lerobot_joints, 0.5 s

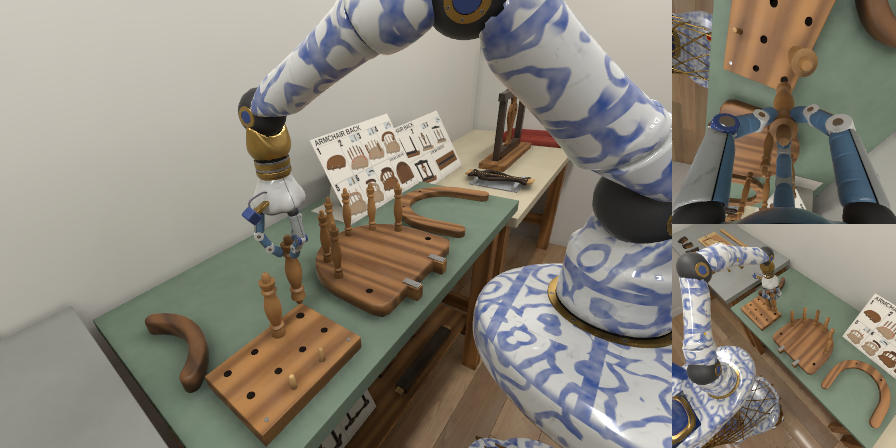R joints -44 38 -32 86 22 62 15, 540 196 198, 0 0 -100, 99 -14 0, 19, tips 0 -17 146, 15 8 146, -16 9 146. Torso joints 568. Base. Camera 85 533 537, 61 -64 -47, -75 -65 -9
{"j1.pos": -43.9, "j2.pos": 38.4, "j3.pos": -32.3, "j4.pos": 86.3, "j5.pos": 21.9, "j6.pos": 61.6, "j7.pos": 14.6, "grip.pos": 14, "thumb_x.pos": 0.0, "thumb_y.pos": -17.2, "thumb_z.pos": 145.8, "index_x.pos": 15.0, "index_y.pos": 8.2, "index_z.pos": 145.8, "middle_x.pos": -16.2, "middle_y.pos": 9.3, "middle_z.pos": 145.5, "t1.pos": 568.3, "forward.pos": 0.0, "left.pos": 0.0, "turn_left.pos": 0.0}

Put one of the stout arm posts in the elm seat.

{"j1.pos": -37.7, "j2.pos": 28.3, "j3.pos": -34.6, "j4.pos": 97.3, "j5.pos": 17.8, "j6.pos": 60.1, "j7.pos": 5.1, "grip.pos": 3, "thumb_x.pos": 0.0, "thumb_y.pos": -3.9, "thumb_z.pos": 139.7, "index_x.pos": -1.1, "index_y.pos": -0.7, "index_z.pos": 136.7, "middle_x.pos": -1.1, "middle_y.pos": -0.7, "middle_z.pos": 136.5, "t1.pos": 568.3, "forward.pos": 0.0, "left.pos": 0.0, "turn_left.pos": 0.0}
